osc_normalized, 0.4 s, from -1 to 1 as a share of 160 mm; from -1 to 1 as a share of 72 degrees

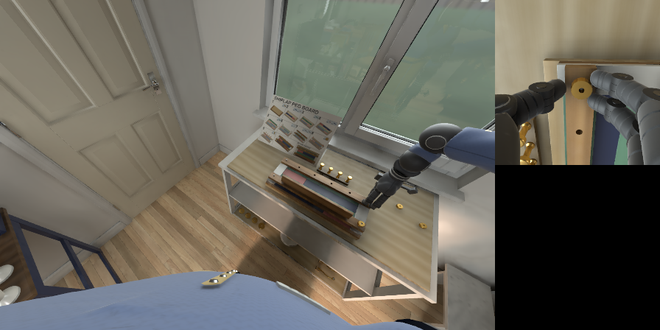R 624 -454 831, 0 1 -100, -89 45 0, 26, tips 0 -25 176, 15 24 178, -15 24 178. Base. Camera 130 10 1516, 63 15 -76, 23 -97 -1

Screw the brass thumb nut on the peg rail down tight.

[-0.007, 0.019, 0.004, -0.001, -0.002, 0.584, 0.65, 0.000, 0.000, 0.000, 0.000, 0.000, 0.000, 0.000, 0.000, 0.000, 0.000, 0.000, 0.000]
